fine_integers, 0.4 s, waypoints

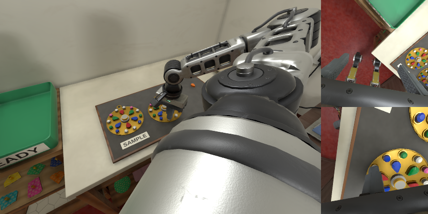R 236 -417 818, 1 0 -100, 100 0 1, 0. L 461 -10 1089, 0 0 -100, 0 -100 0, 110. Base. Head -60 45. Camera 79 -67 1251, 35 -61 -71, -87 -50 0
23589,-41732,81761,22189,22086,126,0,46119,-1008,108925,31386,0,24,11000,0,0,0,-10466,7870

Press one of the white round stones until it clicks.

23779,-41630,82561,22308,22171,3,0,46248,-1251,108894,31417,2,-1,11000,0,-7,0,-10455,7870
